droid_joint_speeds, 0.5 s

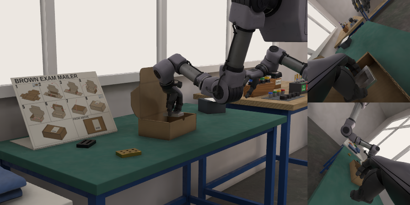R joints -3 24 121 83 -84 -69, 384 -162 962, 17 42 -89, -3 91 42, 42, tips 15 19 125, 23 75 126, 5 76 126, -13 75 122, -34 76 109. L joints 15 -5 97 27 -91 -67, 516 153 891, 13 5 -99, -34 94 0, 44, tips 15 -17 124, 23 -76 125, 5 -76 125, -13 -73 121, -33 -70 110. Torso joints 529. Base. Camera -847 1288 1221, 79 -59 -16, -60 -80 0

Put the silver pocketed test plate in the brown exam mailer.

[0.00, 0.01, 0.00, 0.00, 0.00, 0.00, 0.56, 0.000, 0.000, 0.000, 0.000, 0.000, 0.000, 0.000, 0.000, 0.000, 0.000, 0.000, 0.000, 0.000, 0.000, 0.000, -0.01, 0.01, -0.38, 0.03, 0.34, -0.18, 0.70, -0.003, 0.014, 0.004, 0.002, -0.010, 0.002, 0.000, -0.006, 0.002, 0.000, 0.000, 0.000, 0.000, 0.000, 0.000, 0.000, 0.000, 0.000, 0.000]
